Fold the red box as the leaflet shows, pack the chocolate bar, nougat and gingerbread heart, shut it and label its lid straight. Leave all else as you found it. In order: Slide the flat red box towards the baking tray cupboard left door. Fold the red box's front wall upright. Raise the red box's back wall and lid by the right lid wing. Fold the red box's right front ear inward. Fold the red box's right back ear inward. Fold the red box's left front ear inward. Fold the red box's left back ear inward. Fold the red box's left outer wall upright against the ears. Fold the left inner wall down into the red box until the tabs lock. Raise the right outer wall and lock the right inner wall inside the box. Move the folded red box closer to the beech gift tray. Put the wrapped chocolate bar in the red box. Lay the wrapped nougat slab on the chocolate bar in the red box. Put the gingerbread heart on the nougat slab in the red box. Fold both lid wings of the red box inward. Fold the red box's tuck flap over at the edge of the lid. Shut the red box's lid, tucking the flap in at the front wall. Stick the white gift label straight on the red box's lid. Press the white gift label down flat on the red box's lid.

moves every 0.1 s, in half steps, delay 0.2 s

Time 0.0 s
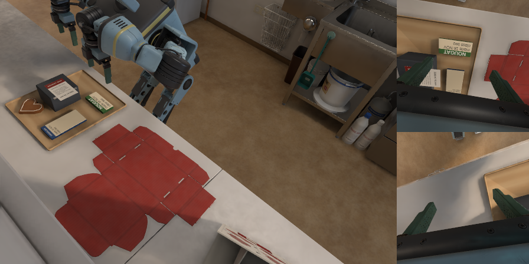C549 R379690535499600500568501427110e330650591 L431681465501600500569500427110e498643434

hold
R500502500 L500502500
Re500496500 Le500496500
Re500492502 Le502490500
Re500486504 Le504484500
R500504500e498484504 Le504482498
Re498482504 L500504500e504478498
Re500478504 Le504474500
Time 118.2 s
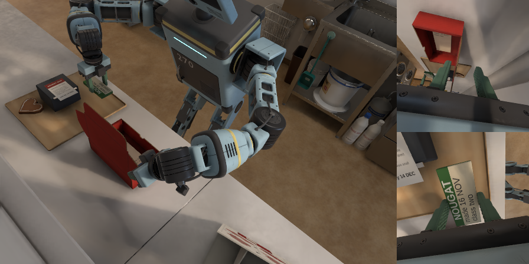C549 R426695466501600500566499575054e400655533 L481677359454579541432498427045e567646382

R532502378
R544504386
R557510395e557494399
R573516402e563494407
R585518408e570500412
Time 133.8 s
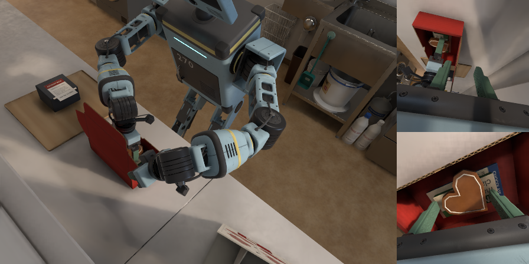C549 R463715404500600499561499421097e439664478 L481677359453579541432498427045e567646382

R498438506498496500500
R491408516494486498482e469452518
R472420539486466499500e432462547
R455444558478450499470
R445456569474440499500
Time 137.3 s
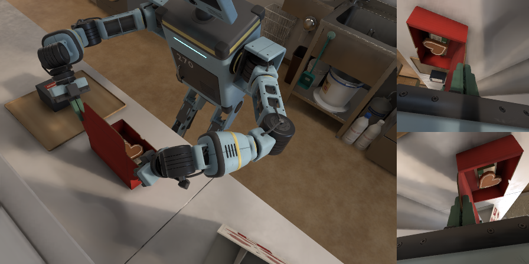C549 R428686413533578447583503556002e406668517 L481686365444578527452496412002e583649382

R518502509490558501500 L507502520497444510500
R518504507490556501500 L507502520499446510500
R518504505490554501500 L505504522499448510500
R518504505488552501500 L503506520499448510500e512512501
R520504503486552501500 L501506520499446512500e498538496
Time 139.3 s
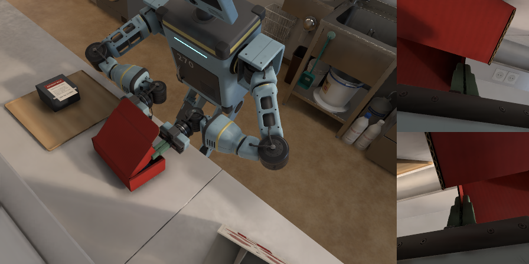C549 R447697421431511429571496430002e421688503 L487697385435511425576504435002e585677385

R500506500 L500506494
L502506498
R498504500 L504508502
R496502498 L506508506
R496500496 L508510508
R496498494 L506508508500500498500
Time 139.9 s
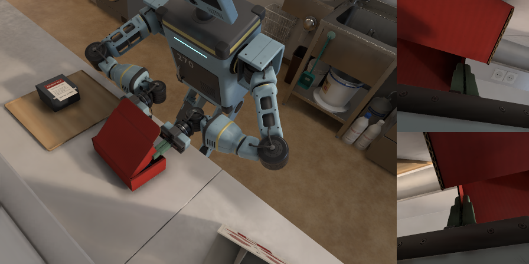C549 R447697421432511428572496431002e421688503 L488698386436511424577504436002e585677385

R496498496 L504506506
R496498498 L502504506
L502502504
hold
hold
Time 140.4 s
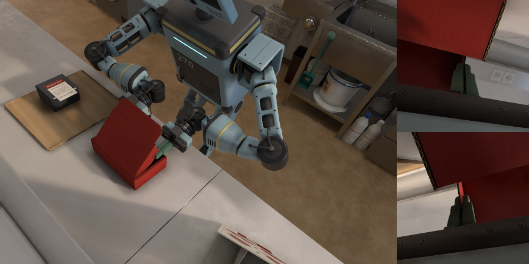C549 R446696420432512427573496432002e420687504 L490700388437512424577503436002e585679385

L500502502500502502520
hold
hold
L500500500500500500500
L504498500500502500500
L528488503502514498500
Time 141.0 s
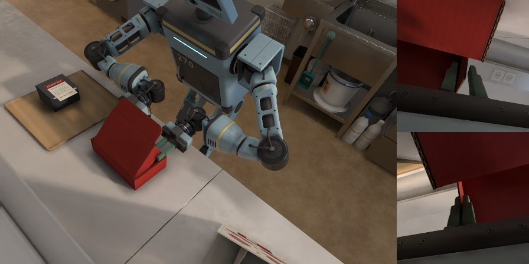C549 R446696420432513427573496432002e420687504 L490700388436512424576503436022e586679385

L550482501504526494500e606444507
L548486492504536492500e627426518
L535494476502542492500
L530500464501540490497
L528494459499530484500
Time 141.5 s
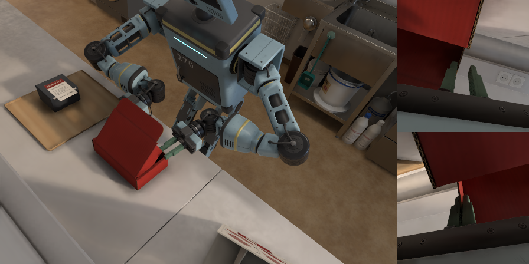C549 R447696420434513426575496433002e420687504 L497697389424516437564502423024e603669387

L524482455497516478500
L521472449495510474500
L523468445491508472505
L523466441491506474500
R467506516 L525464439489502475490e516458509
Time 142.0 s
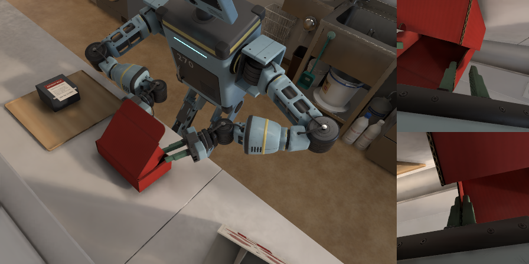C549 R450696418435512425575494434002e422688502 L497693384411531467533494406027e620657394

L509464472493512474500e502460502
L495462480493514472503e486458491
L493464482493516472513
L490460491490518466500
L484450507490520458500e451448480
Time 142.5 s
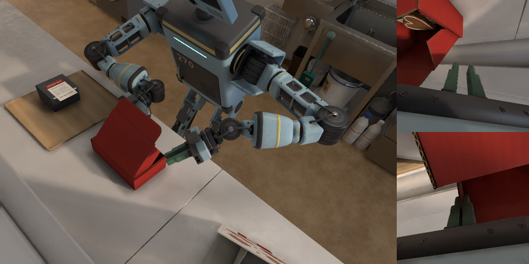C549 R446696420432513427573496431002e420687504 L500684375417549472521481404027e621647394

L479442521488524451509e431438477
L474440533487528443500e411418480
R500500500498500500500 L464440544487532439509e389402488
L449454559489536440500e370406497
L435470571493538442508e350416508
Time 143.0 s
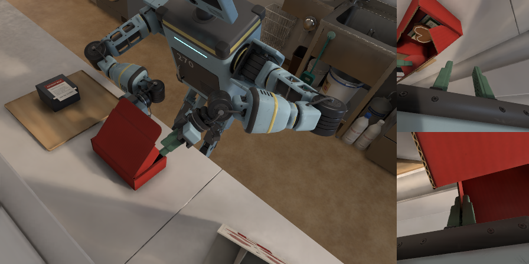C549 R446696420432513428573496431002e420688504 L495669378440578481488468406046e600628389

L424490580499538446500e337436518
L416498584502536452500e333454530
L412512583504528462500e342476538
L408520583506522468500e348494546
L410524581507516474500e358510551
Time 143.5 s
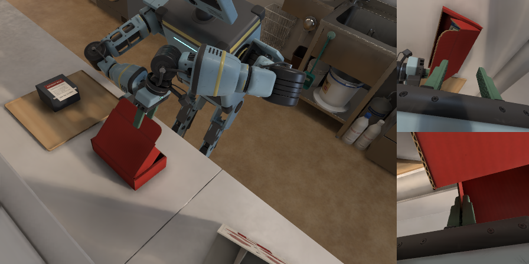C549 R446696420432513428573496431002e420688504 L476664398480598493445483419056e558612395

L420528572505514478500e377518554
L448534545503510486500
L481542519
L502546510500500500500
L510544509
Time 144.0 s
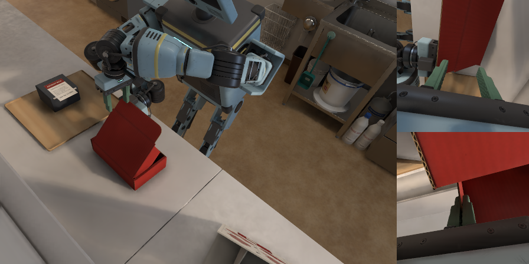C549 R446696420432513428573496431002e420687504 L457670414500600499433499426056e533615405

L510544509
L506550506e502512492
L500556498498500502500
L492552490490500508496
L485542481473500523500
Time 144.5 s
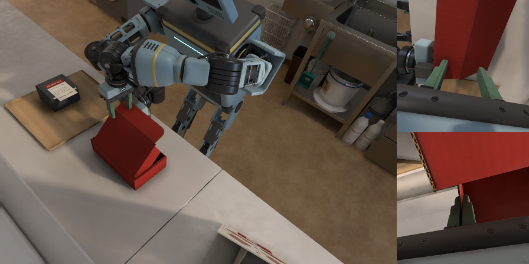C549 R446697420432511427573496431002e420688504 L459683417501600500432500426057e532620403

L485528481466500532500
L491518486483500517500
L493518488502500498500
L494518490506498494500
L496514490502498498500
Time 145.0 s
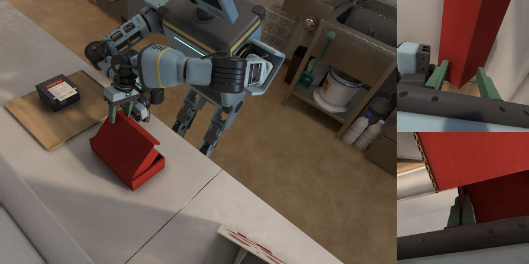C549 R445697420432510428572497431002e420688504 L457688416488598486433482428054e534619402

L496514492500498502503
hold
L496512492496500502500
Le496496504
hold
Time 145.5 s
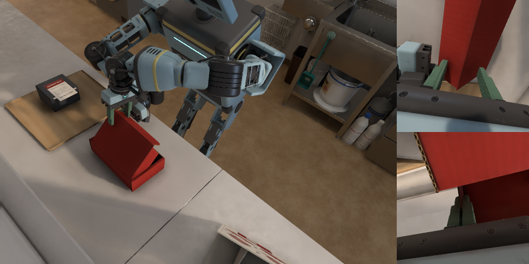C549 R445697420431511428572497431002e420688504 L457688415492599491433488427058e534620402

hold
hold
R500500500500500500500
hold
hold
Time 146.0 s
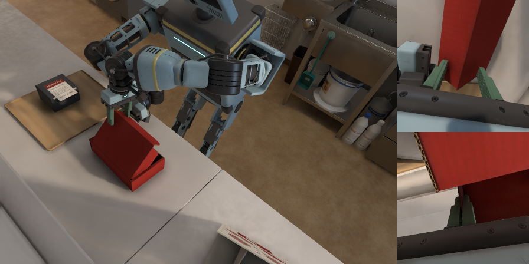C549 R445697420431510428572497431002e420687504 L457688415492599490432488427058e534620402

hold
R500500500500500500500
hold
R500500500
hold
R500500500500500498520
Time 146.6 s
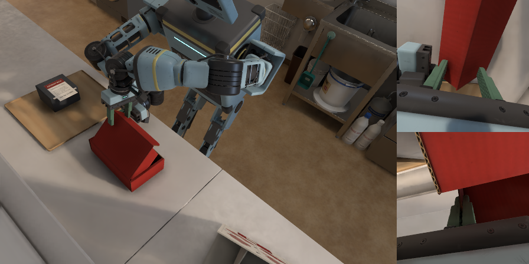C549 R445697420431509428572498431002e420688504 L457689415492599490432487427058e534620402

hold
hold
hold
R502500500502500498500
R533496526502498492500
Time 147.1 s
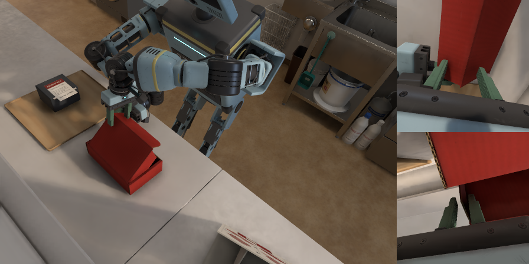C549 R445697420431509428572498431022e420688504 L456689415492599489433487427057e533620402

R569492559502496492500
R549496562504478496500e486524539
R498504546506456496494e433492605
R456514532511450487500e409452639
R443516523521454477485
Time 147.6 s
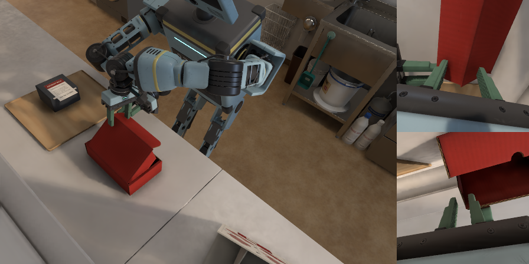C549 R453697431445514418583496444021e416690513 L457689415491599489433486427057e533620402

R444516509530468466500
R446514497536484458500
R447518487540492456495e478430535 L500502498
R451520482538494454500e485434517
R455520478536494454500
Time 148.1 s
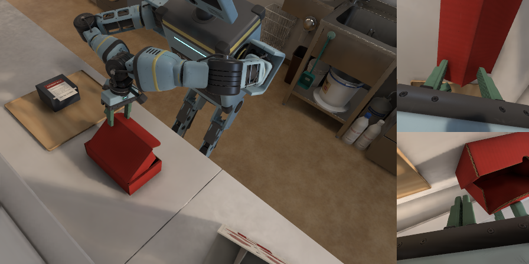C549 R438701433477549416591480463000e402672538 L456689415491599489433486427057e534620402

R461522474536494452500
R462520470534496452500e501480478
R464524462532496452500e506504462
R470530451530494454500e513516441
R471530443528494457500
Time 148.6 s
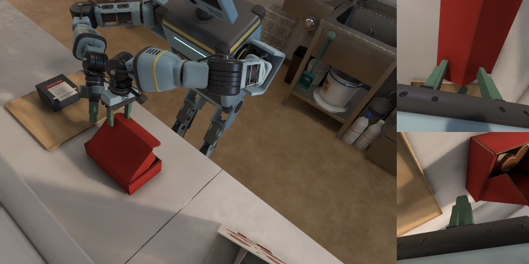C549 R428705426504574433580457458000e400663536 L456689415491599489433486427057e533620402

R477522443522496465500
R483522449519496471500
R486520451515496475500
R487520449515498477500
R527520433513498481500
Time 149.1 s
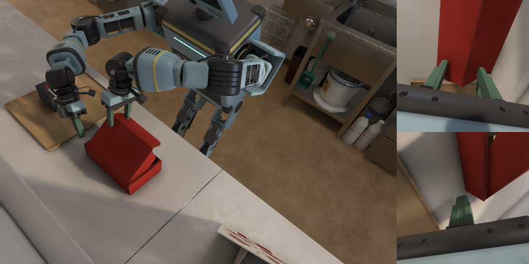C549 R421711411534580450565442451000e406668517 L456689415491599489433486427057e533620402

R578518414509496486500
R581512442504498492500e549500435
R556508489e504500496
R523502517
R511502519
